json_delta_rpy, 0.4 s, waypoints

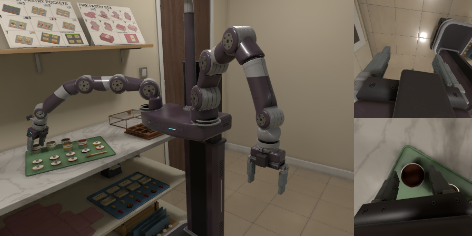R 535 -627 45, 17 -38 -91, -91 -42 0, 64. L 174 527 97, 0 0 -100, 0 -100 0, 94. Base. Camera 885 858 542, -67 -69 -27, -71 71 -4

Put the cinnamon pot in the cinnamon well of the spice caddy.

{"right": {"position": {"x": 0.0, "y": -0.3, "z": -0.3}, "grip": 0.26}, "left": {"position": {"x": 0.2, "y": -0.2, "z": 0.1}}}
